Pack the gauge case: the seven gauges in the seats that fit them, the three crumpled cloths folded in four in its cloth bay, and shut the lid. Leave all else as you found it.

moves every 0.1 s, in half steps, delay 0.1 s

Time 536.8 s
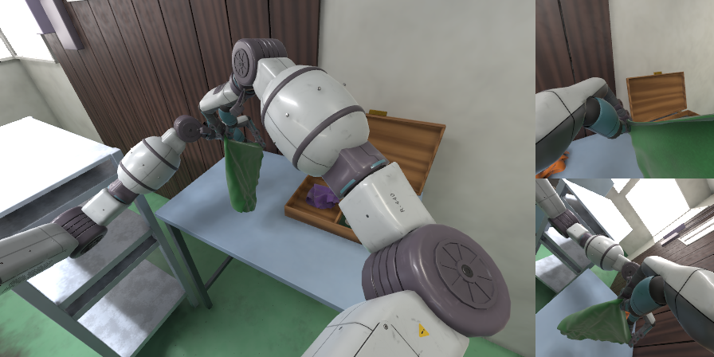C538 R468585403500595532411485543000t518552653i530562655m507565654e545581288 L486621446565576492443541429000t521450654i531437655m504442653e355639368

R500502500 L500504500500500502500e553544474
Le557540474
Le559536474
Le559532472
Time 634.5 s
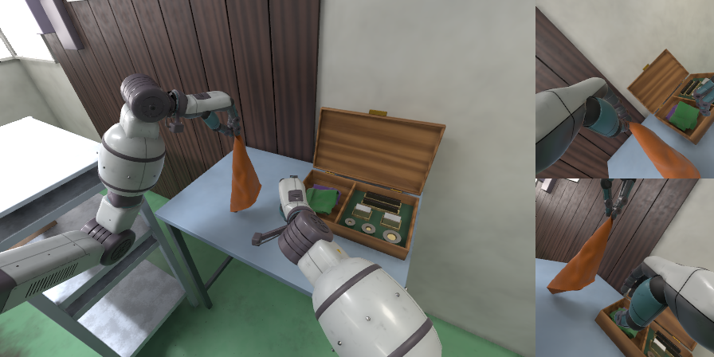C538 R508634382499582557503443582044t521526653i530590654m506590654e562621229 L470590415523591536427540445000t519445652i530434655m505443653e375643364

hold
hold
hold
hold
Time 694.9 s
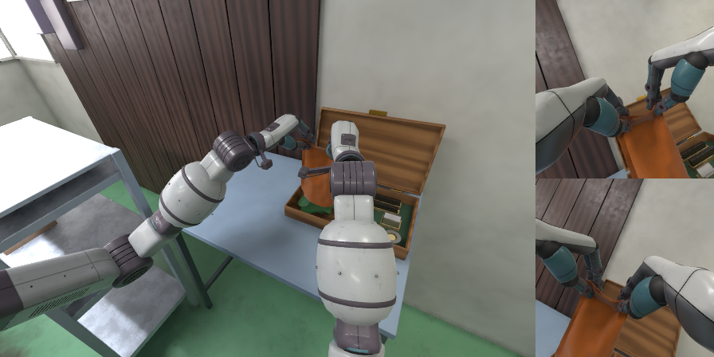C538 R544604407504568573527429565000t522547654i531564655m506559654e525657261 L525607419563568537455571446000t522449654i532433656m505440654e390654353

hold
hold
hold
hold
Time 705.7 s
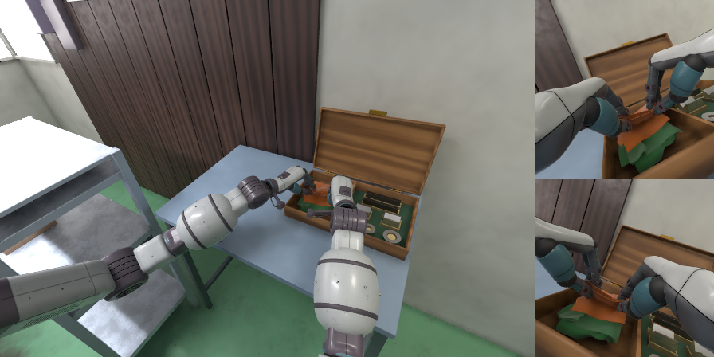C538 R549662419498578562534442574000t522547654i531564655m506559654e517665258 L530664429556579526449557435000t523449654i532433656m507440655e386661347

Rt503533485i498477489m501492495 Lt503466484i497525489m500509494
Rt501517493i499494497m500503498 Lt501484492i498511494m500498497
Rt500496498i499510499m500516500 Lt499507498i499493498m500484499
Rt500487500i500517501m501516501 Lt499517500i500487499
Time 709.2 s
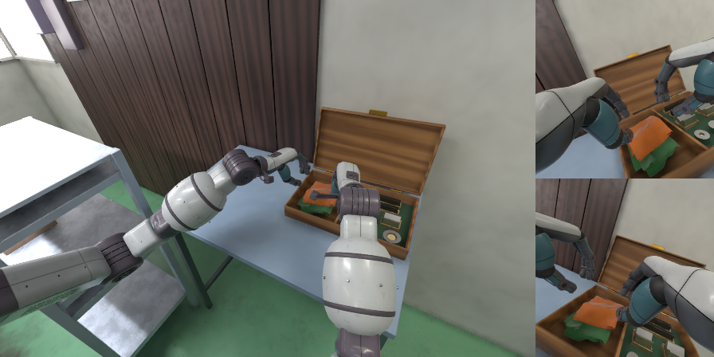C538 R549641407492585553537454580026t522535653i530581654m506581654e524660257 L521641424550585516445545430027t521466653i530419654m506418654e382652356

R508480499496500503500 L495482505496500503500
L497492505
R502498500
L500500500
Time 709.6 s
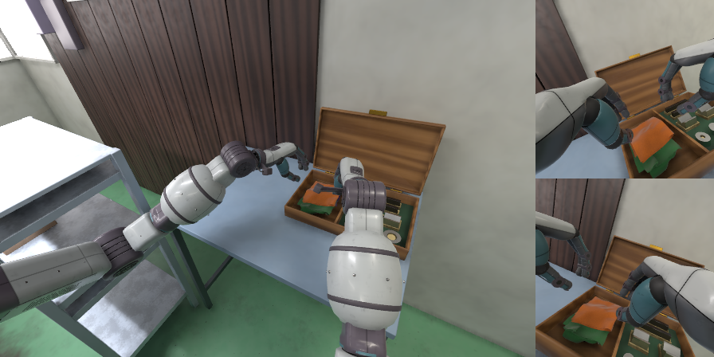C538 R550639407491585551538455581026t522535653i530581654m506581654e525658258 L520639425549586515444544429027t521466653i530419654m506418654e382651358

hold
hold
hold
R505490505499502496500t500496500i500504500m500504500 L493502495
R512478512501504494500t500492500i500508500m500508500 L486502490
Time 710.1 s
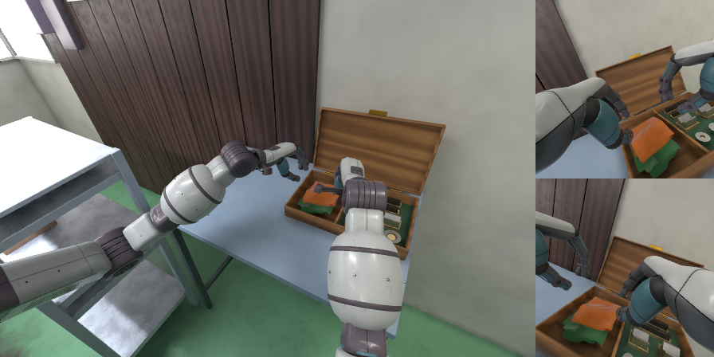C538 R550639407491586551538455581026t522535653i530581654m506581654e526658258 L520639425549586515445544429027t521466653i530419654m506418654e382651358

R519464522505508489500t500490500i500510500m500511500 L475500483502498498500
R526458525506510485500t500489500i500511500m500511500 L469498480504498497500
R528452526506512483500t500489500i500511500m500511500 L466500476504500499500
R530450528506512483500t500490500i500509500m500509500 L466500476504500499500
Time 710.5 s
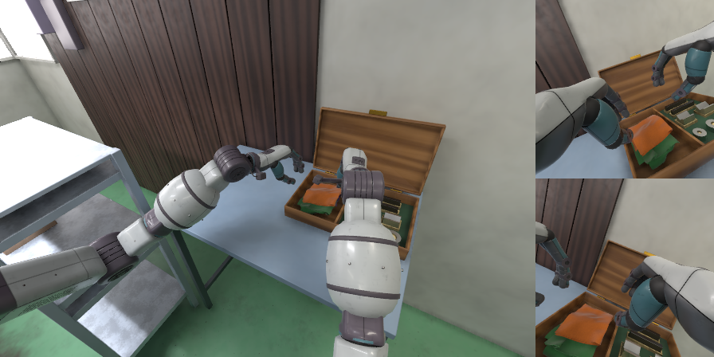C538 R555631411501584554539450578050t521523653i530594655m506594654e526656262 L515639421550585517446546429027t521466653i530419654m506418654e378654356

R530454530506512483500i500506500 L466500476
R530454530508512483500 L468502476502500500500
R529456532508512485500 L468500476504500499500
R531460534506510487500 L466502476
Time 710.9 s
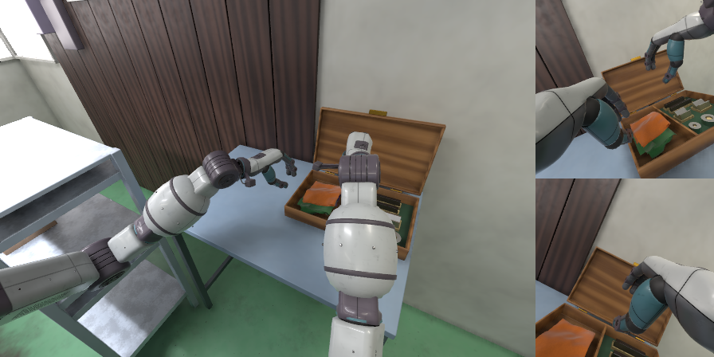C538 R562621417515581557539442572065t521515653i530601655m506601654e526651269 L508639416550584519446548431027t521466653i530419654m506418654e371657354

R532464540506508487500 L466502476502500500500
R532464542509508489500 L466500476504500497500
R532468544509508489500 L466502476
R532466544507508491500 L466500476502500500500e460508491
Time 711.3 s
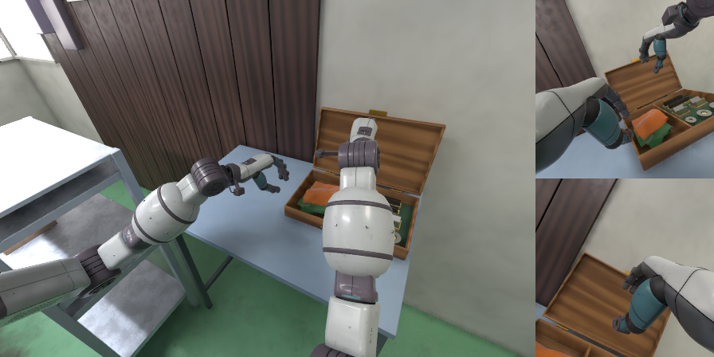C538 R570613427526576560538435566066t521515653i530601655m506601654e525644279 L500639411551583521447550432027t521466653i530419654m506418654e362661350

R532468544507508491500 L468500476502500500500
R532470544507508489500e497464535 L466502476504500499500
R533472546509508489500e512456527 L466502476
R533470546509506491500e514452526 L466500476504500499500
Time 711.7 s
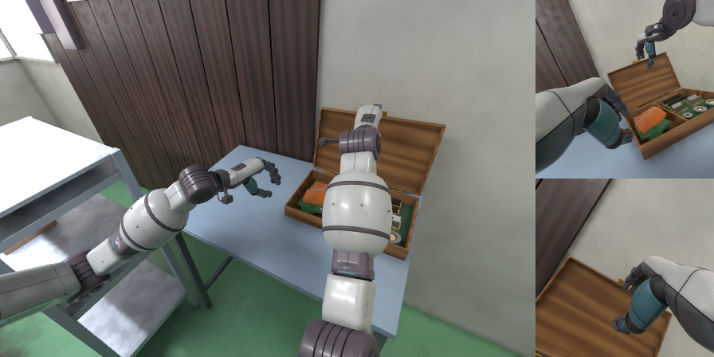C538 R577606436534571561536430561066t521515653i530601655m506601654e525635286 L493639406552582523447552433027t521466653i530419654m506418654e354663348

R535476546507504493500e502454532 L468500476
R533484550505504493500e491456540 L468500474502500500500
R534492554e488450542 L466500476504500497500
R532500552504502497500e488446542 L467502478
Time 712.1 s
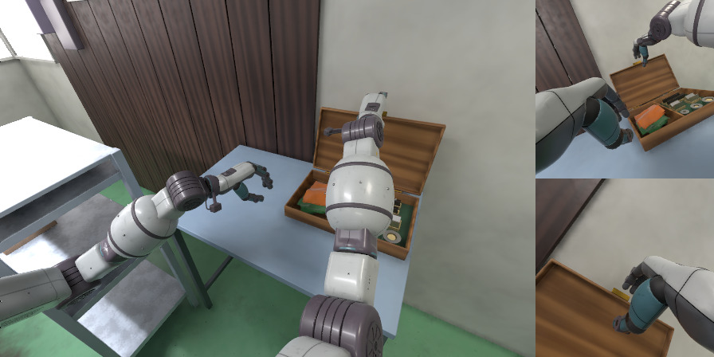C538 R583602445538568563535427558066t521515653i530601655m506601654e525628292 L488639401552582525448554434027t521466653i530419654m506418654e349664345

R526500545e489452536 L473500482502500500500
R521500531e491462525 L482500486
R512506516e494482515 L491504491
Re497494505
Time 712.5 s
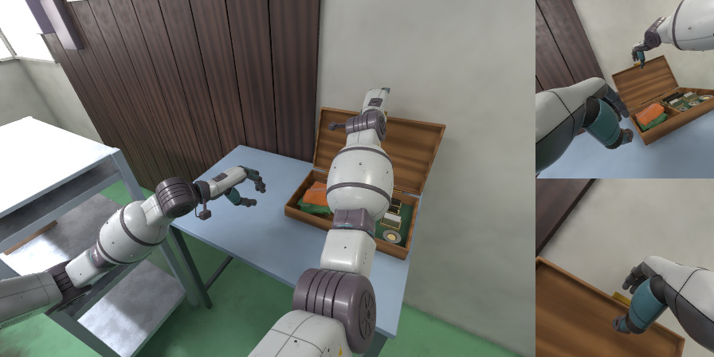C538 R588602454539567563535426557066t521515653i530601655m506601654e523617300 L482639398552581527448555435027t521466653i530419654m506418654e342666342

hold
hold
hold
R502502502
R503504506
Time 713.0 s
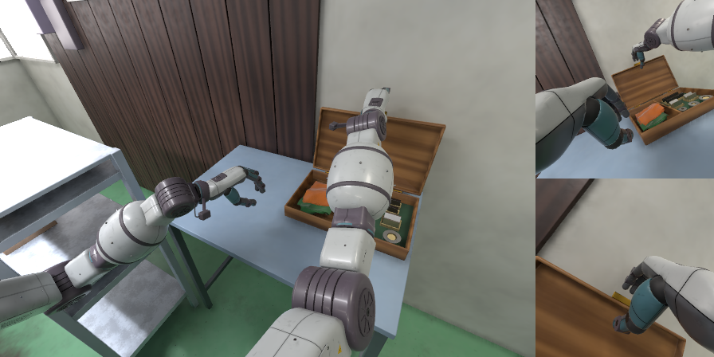C538 R588602454539567563535426557066t521515653i530601655m506601654e523617300 L482639398552581526448555435027t521466653i530419654m506418654e342666342

R505506507
R505506507
R505508505
R503510504
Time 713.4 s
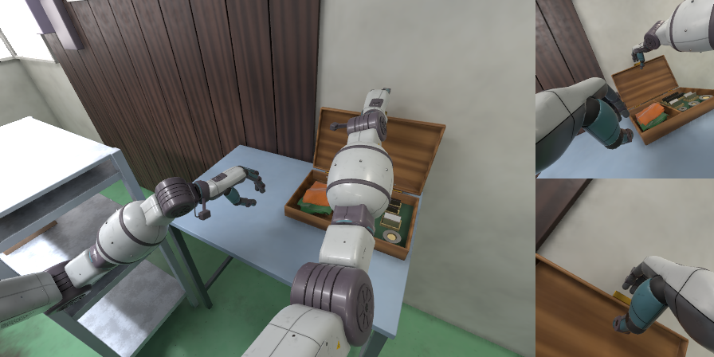C538 R589603455539567563535426557066t521515653i530601655m506601654e522615301 L482639398552581526448555435027t521466653i530419654m506418654e342666342

R500514502
R500512502
R500512502
R500512502
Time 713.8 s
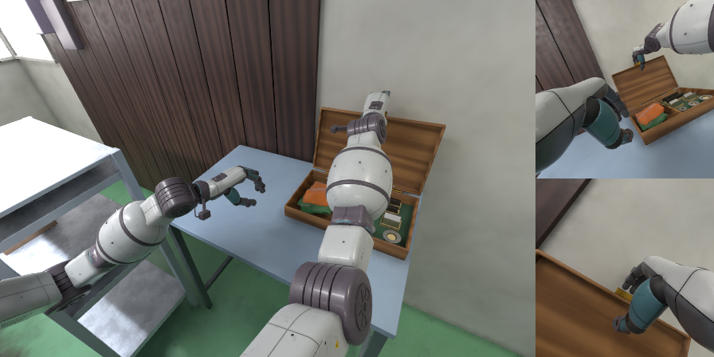C538 R590606456539567563535426557066t521515653i530601655m506601654e522616301 L482639398552581526448555435027t521466653i530419654m506418654e342666342

R500512500
R500512500
R500512500
R500512502
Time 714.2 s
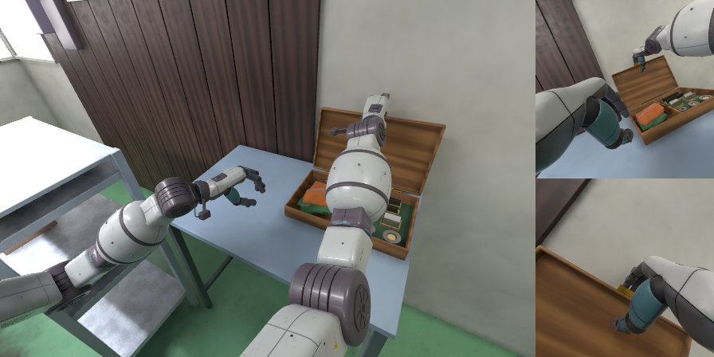C538 R590608456539567563535426557066t521515653i530601655m506601654e521616301 L482639398552581526448555435027t521466653i530419654m506418654e342666342

R500510500
hold
hold
R500500500i500499500
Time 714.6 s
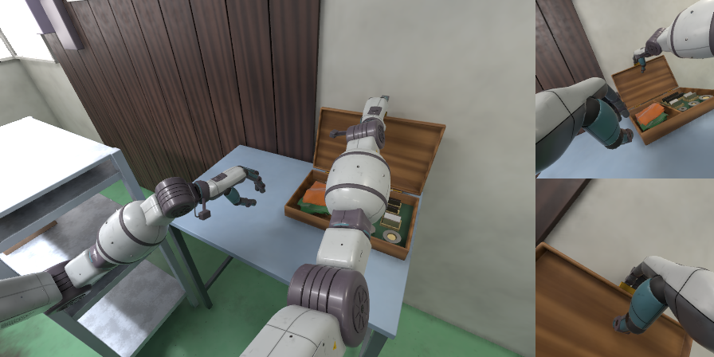C538 R590610456539567563535426557066t521515653i530602655m506601654e521617301 L482639398552581526448555435027t521466653i530419654m506418654e342666342

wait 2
R497500496
R495498493496500503500i500498500
R495498491494500503500
R495496491494500503500
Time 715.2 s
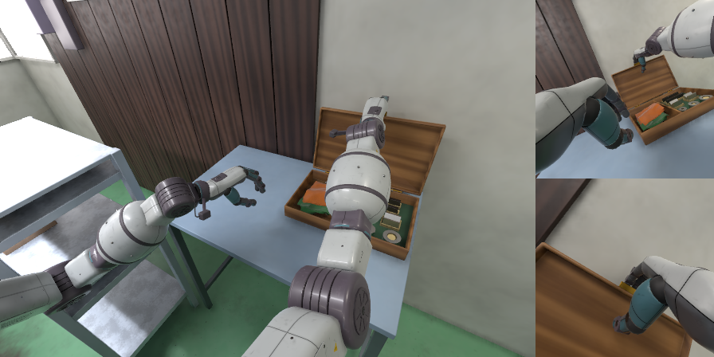C538 R589609455538568562536427558066t521515653i530602655m506601654e522618300 L482639398552581526448555435027t521466653i530419654m506418654e342666342

R495498491494500503500
R495494491494500503500
R495492493494500503500i500497500
R495492493494498503500
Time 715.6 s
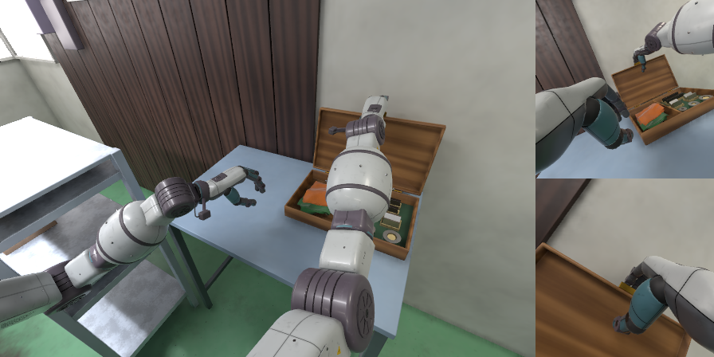C538 R588609453537571560537430561066t521515653i530602655m506601654e522618300 L482639398552581526448555435027t521466653i530419654m506418654e342666342

R495492493494498503500
R495492491495500505500
R495492493
R497494496498500502500
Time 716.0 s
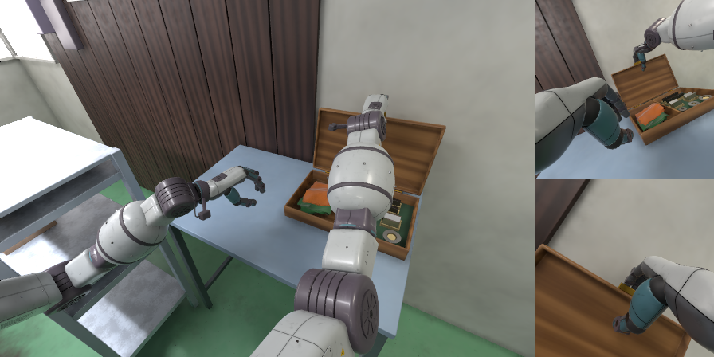C538 R587608451535574557539433563065t521515653i530600655m506601654e524617299 L482639398552581526448555435027t521466653i530419654m506418654e342666342

hold
Ri499500500
hold
R498500498498500500500t500502500i500499500m500498500
R495500491494500503500t500506500i501500500m500495500
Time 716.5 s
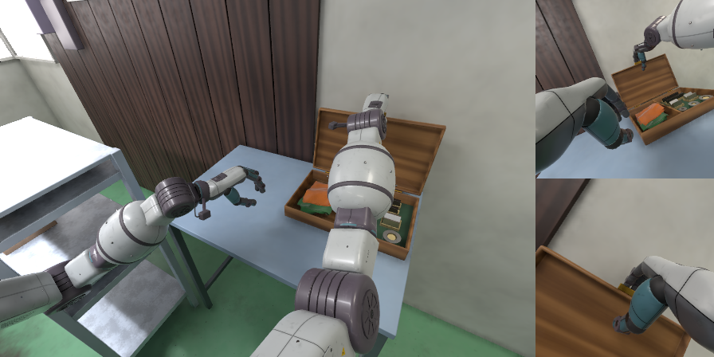C538 R587607451534575557539434564065t521515653i529600655m506601654e524617299 L482639398552581526448555435027t521466653i530419654m506418654e342666342

R492498487493500505500t500509500m500491500
R490494485491500505500t500511500m500490500
R492492485491500505500t500511500m500501500
R492490487489500506500t500510500
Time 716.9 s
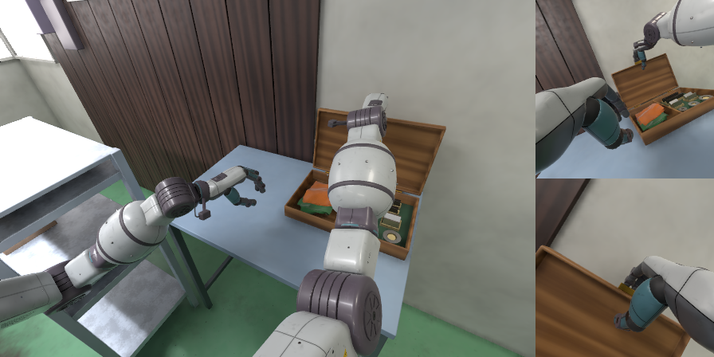C538 R585606448532579552541438567052t522525653i530600655m506594655e525617298 L482639398552581526448555435027t521466653i530419654m506418654e342666342

R492492487489500508500t500505500m500499500
R492486487491500507500t500503499i500494500m500493499
R492488487491500505500t501513496i499486498m500489498
R492488487491500505500t502525492i499479497m500487497
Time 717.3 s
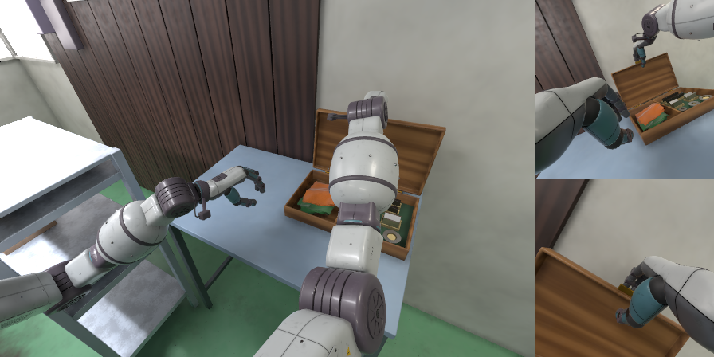C538 R583605445529584547544445571042t522532653i530597655m506594654e526614298 L482639398552581526448555435027t521466653i530419654m506418654e342666342

R492490487489500506500t502524492i500483497m500490497
R494492489489500508500t502519494i500485497m500488498
R494492489491500507500i500486497m500488498
R492492489491500505500t501515495i500485496
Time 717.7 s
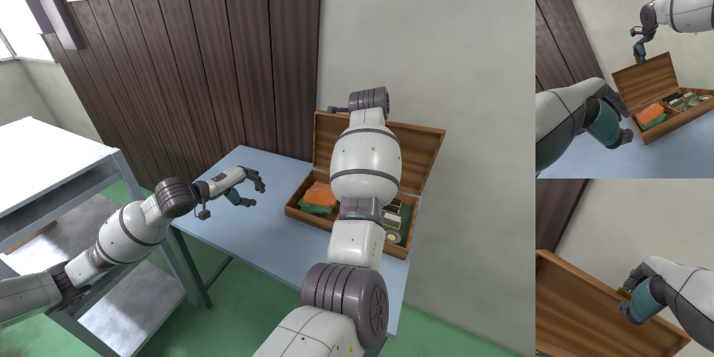C538 R582603443526587541545451575015t523549648i530584653m506585653e527612299 L482639398552581526448555435027t521466653i530419654m506418654e342666342

R492494487491500505500t502518493i500486496m501488497
R490496483t501516495i500489497m501490498
R487500478t501512496i500493498m500492499
R484504474502500500500t500508498i500496499m500495500e513530474
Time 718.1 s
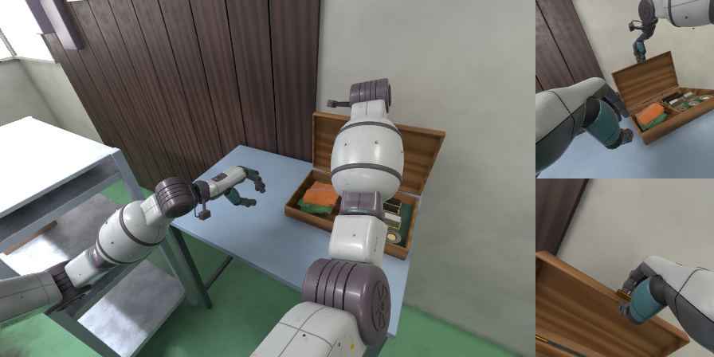C538 R580602439523590537547457577013t523547650i530580653m506580653e528612298 L482639398552581526448555435027t521466653i530419654m506418654e342666342

R484506474t500503499i500499500m500497500
R484508474502500500500t500500501i500501500m500499500
R485510476t500498501i500503501
R485512476502500500500t500496501i500503501m500500501
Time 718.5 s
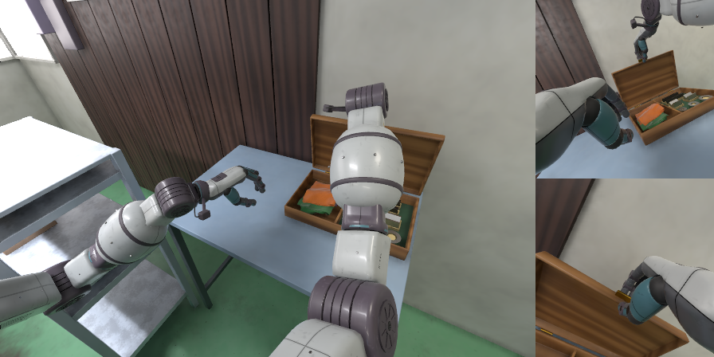C538 R576602434524589538546455576015t522545651i530582653m506580654e530619293 L482639398552581526448555435027t521466653i530419654m506418654e342666342

R487514480i500501501m500498501
R494512487t499497501i500501500m500498500
Rt499492501i500497500m500501500
Rt499493501
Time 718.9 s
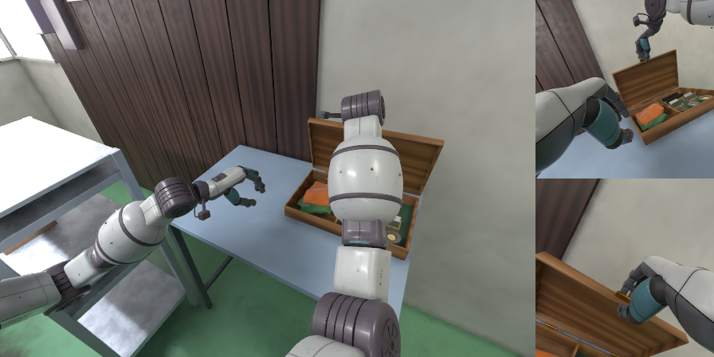C538 R574603430525588540546453576019t522541652i530584654m506579654e530623290 L482639398552581526448555435027t521466653i530419654m506418654e342666342

Rm500504502
hold
Rm500504502
R502502502500500500500
hold
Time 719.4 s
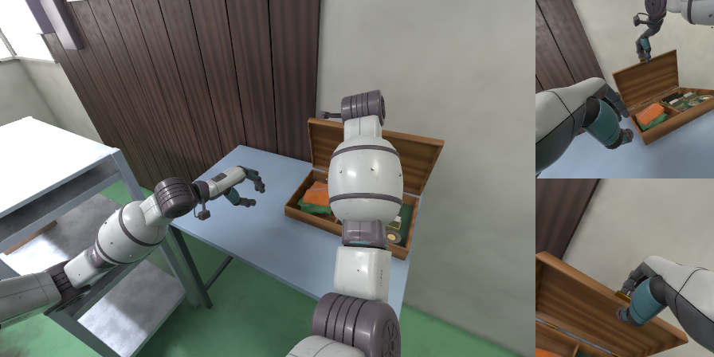C538 R574603430525589539546454576025t521535653i530581654m506581654e530623290 L482639398552581526448555435027t521466653i530419654m506418654e342666342

Rm500501501
Ri500500501m500499500
Rm500498499
R498498498i500498500m500496499
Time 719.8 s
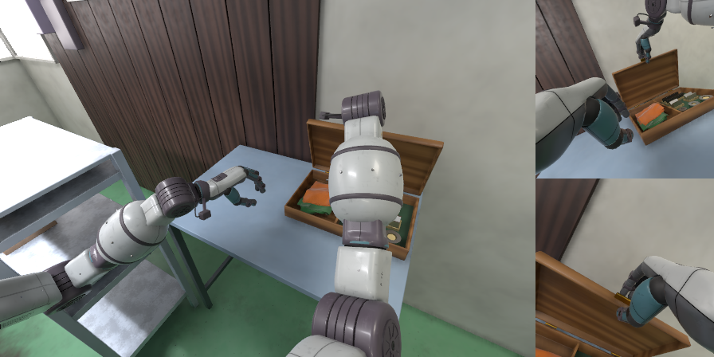C538 R574603430525589539546454576027t521535653i530581655m506583655e530623290 L483639398552581526448555435027t521466653i530419654m506418654e342666342

R494498497t501503500i500497499m500498499
R491498493502500500500t501508498i500494498m500497499
R488498488504500499500t501513497i500492498m500496499
R487498482504500499500t500499501i500501501m500499501
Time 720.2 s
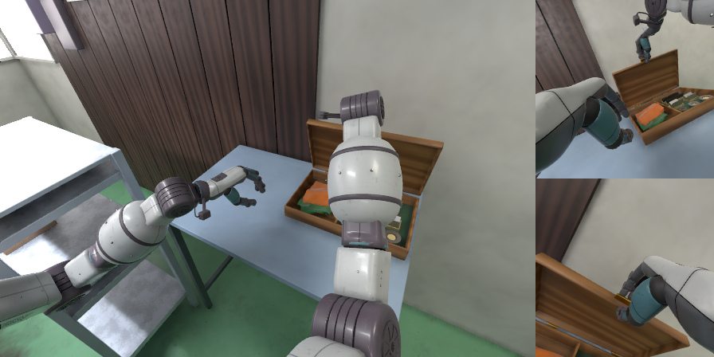C538 R573603429525588540546453575018t522539652i530577654m506579654e530625289 L482639398552581526448555435027t521466653i530419654m506418654e342666342

R487498480504500497500t500498501i500501501m500501501
R487498480504500497500t500501500i500499500m500499500
R487504480504500497500t500497501i500502500m500501500
R489504479504500497500
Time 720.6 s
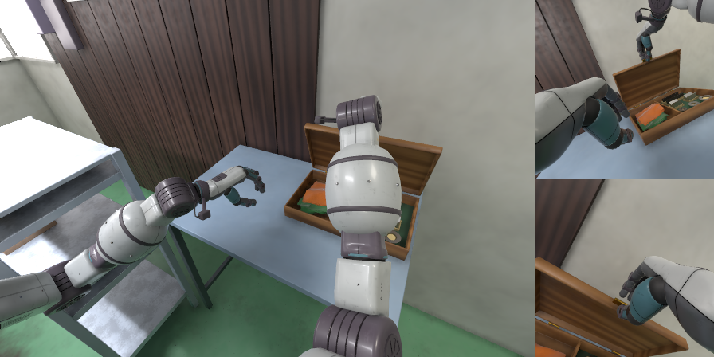C538 R570602425526587543545450574016t522541652i530576654m506578654e531630285 L482639398552581526448555435027t521466653i530419654m506418654e342666342

R487506478504500497500t500496501
R485512476504500497500t500498500
R482516470506500497500
R479522467506500497500
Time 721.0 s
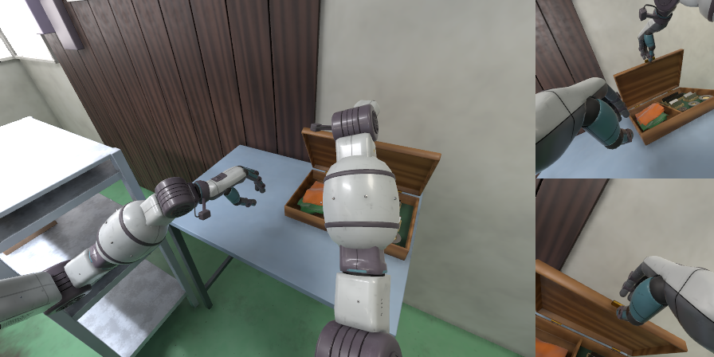C538 R567604420528585545544447572023t521536653i530579655m506579654e530636280 L482639398552581526448555435027t521466653i530419654m506418654e342666342

R479524465506500497500
R479526465505500495500
R479528467507500495500t500501500
R482524472t500502499
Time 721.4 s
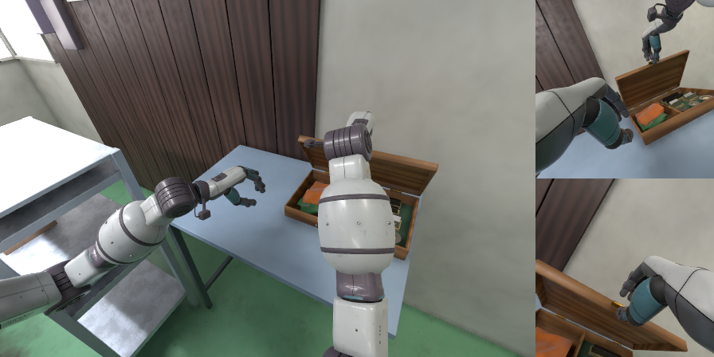C538 R563608413530581549543442569024t521535653i530579655m506579654e529645271 L482639398552581526448555435027t521466653i530419654m506418654e342666342

R492514485504500497500
R497504496
Rt500502500
Rt500502500
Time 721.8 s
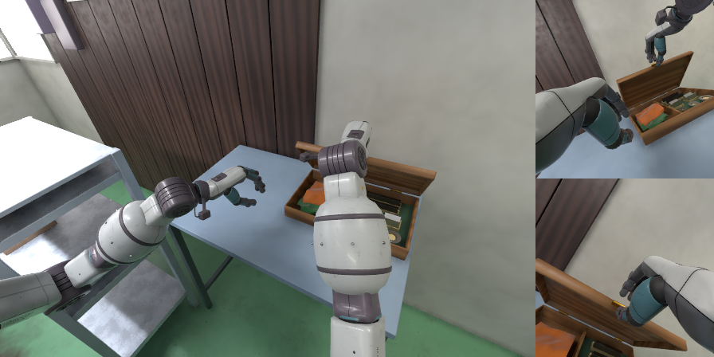C538 R561611410532580552542439568023t521536653i530579655m506579654e529648269 L482639398552581526448555435027t521466653i530419654m506418654e342666342

hold
R500500500
R497506492t500503500
R490516483504500497500
R484526474506500497500e497530462
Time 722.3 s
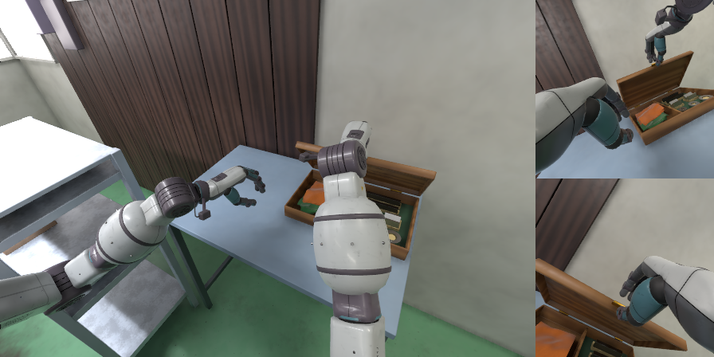C538 R561611410532580552542440568022t521537653i530579655m506579654e529649268 L482639398552581526448555435027t521466653i530419654m506418654e342666342

R482532470507500495500
R481534466507500495500t500501500
R479542467509500495500
R479544467509500495500
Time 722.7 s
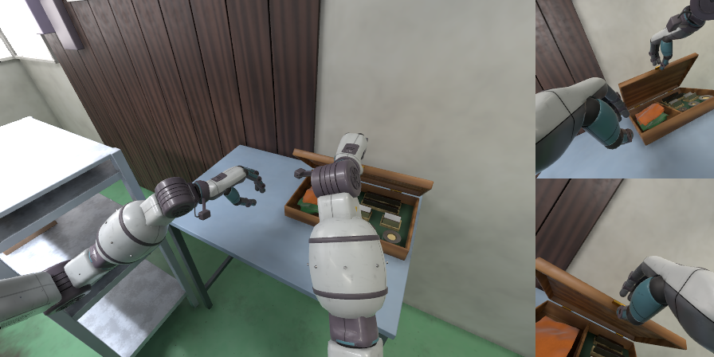C538 R557618403534576556540434564022t521537654i530579655m506579654e526658257 L482639398552581526448555435027t521466653i530419654m506418654e342666342

R479548467509500495500
R479548469509500495500
R482550470509500495500t500501499
R482550472509500493500
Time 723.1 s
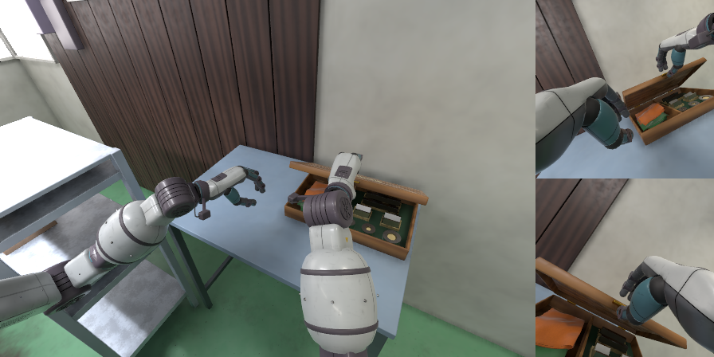C538 R553626397537571560537429560022t521537654i530579655m506579654e521666249 L482639398552581526448555435027t521466653i530419654m506418654e342666342

R484552474509500493500
R485552476509500495500
R487554478509500495500e462536457
R487552482509500495500t501503500
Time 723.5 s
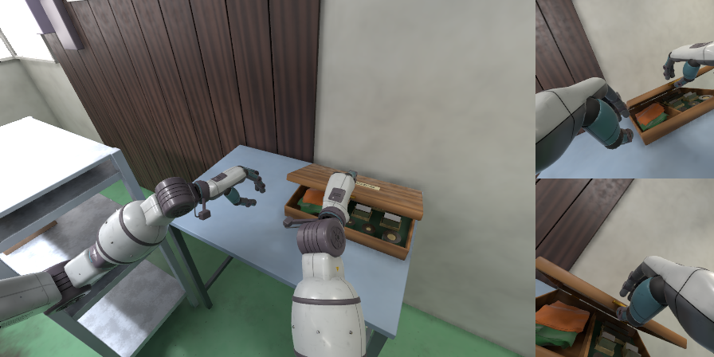C538 R550636392540565565534424555023t521536653i530579655m506579654e514674239 L482639398552581526448555435027t521466653i530419654m506418654e342666342

R490548485507500495500
R492542489507500495500
R495538491505500495500t501503499
R495532493506500497500
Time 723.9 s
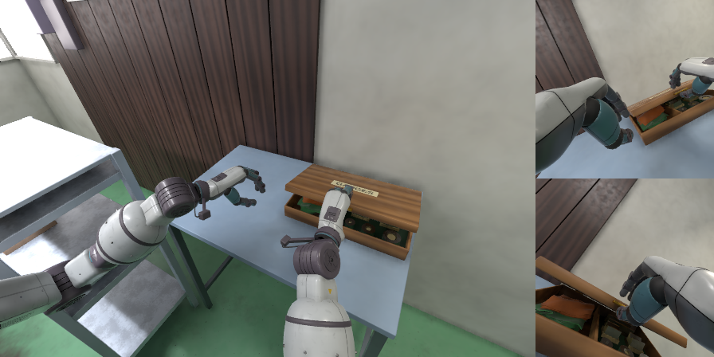C538 R548647388542559569531419551023t521536654i530579655m506580654e503682231 L482639398552581526448555435027t521466653i530419654m506418654e342666342

R497524494t501503499
R497516496502500498500
hold
hold
